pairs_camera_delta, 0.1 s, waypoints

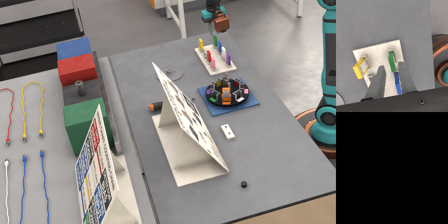R 231 -395 2200, 12 77 62, 96 -24 12, 25. Camera 2041, -12 -78 -62

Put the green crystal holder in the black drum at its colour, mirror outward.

position x=+2 y=+11 z=+8
